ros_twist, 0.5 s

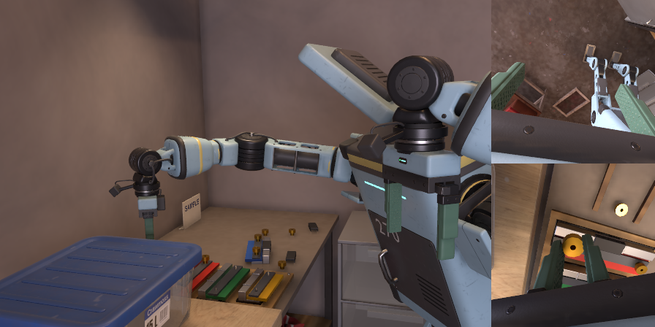R 635 -358 170, 1 0 -100, -7 -100 0, 23. L 310 368 365, 0 1 -100, 0 -100 -1, 110. Base. Camera 698 945 589, -24 -95 -17, -97 25 -3

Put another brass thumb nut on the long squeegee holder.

right_twist: {linear: {x: 0.000, y: 0.000, z: 0.000}, angular: {x: 0.00, y: 0.00, z: 0.00}}
right_gripper: {position: 0.000}
left_twist: {linear: {x: 0.000, y: 0.000, z: 0.000}, angular: {x: 0.00, y: 0.00, z: 0.00}}
left_gripper: {position: 0.110}
cmd_vel: {linear: {x: 0.011, y: 0.066}, angular: {z: -0.086}}
